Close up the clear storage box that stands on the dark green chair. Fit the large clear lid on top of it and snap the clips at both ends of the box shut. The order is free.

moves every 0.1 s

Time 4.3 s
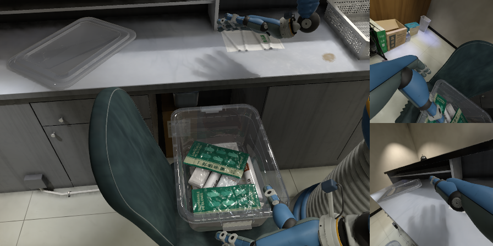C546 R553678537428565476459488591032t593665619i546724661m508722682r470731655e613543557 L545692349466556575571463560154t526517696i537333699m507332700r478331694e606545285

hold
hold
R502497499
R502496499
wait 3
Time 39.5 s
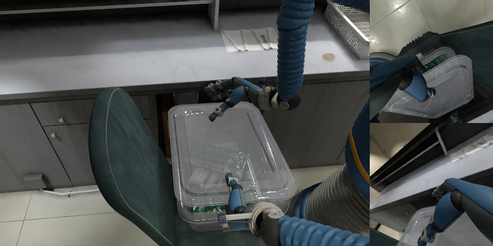C546 R529708481413549492497510599154t527482696i537667698m507668700r478669694e586572461 L538707385485516598501401516000t527436697i538413699m507412699r478412692e614591271

R500528509
R500514506e495516500
hold
R501500501 L501498500501500500500
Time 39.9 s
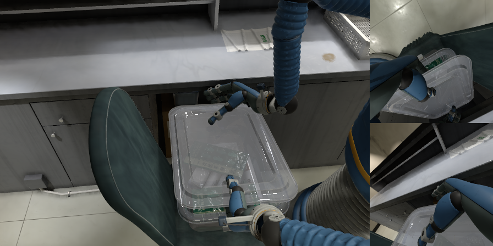C546 R529715483413549492497510599154t527482696i537667698m507668700r478669694e583580461 L539708383485516598500401516000t527436697i538413699m507412699r478412692e614591270

hold
Lt503477491i498520491r500503499
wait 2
R500498500 L500497500
L500498501
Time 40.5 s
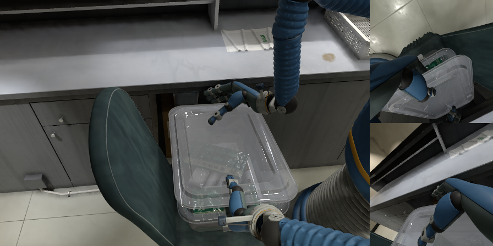C546 R529715483413549492497510599154t527482696i537667698m507668700r478669694e583580461 L539708383486516598500401516000t527437697i539414699m507413699r478413692e614591271

hold
hold
R501499500
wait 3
R501499498 L501498501500500500500t502482494i498515494m500505498
R501499495 Lt501494498i499505498m500502499r500501500
